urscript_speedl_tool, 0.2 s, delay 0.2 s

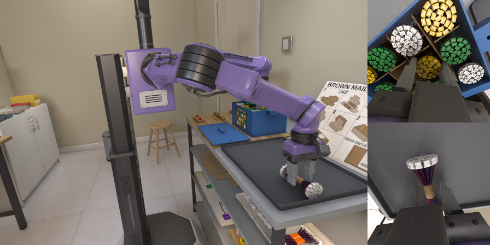R 326 372 572, 0 100 0, 98 0 19, 44. L 383 269 1095, 0 100 0, -56 0 -83, 47. Base. Camera 407, -2 29 96, 100 7 0

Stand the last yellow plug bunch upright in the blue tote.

speedl(in_tool([0.004, 0.001, 0.001, -0.04, -0.01, 0.00]), a=5) # right
rq_move(234) # right
speedl(in_tool([0.001, -0.001, 0.002, 0.00, 0.00, -0.04]), a=5) # left
rq_move(100) # left
set_base([0.000, 0.000, 0.00])
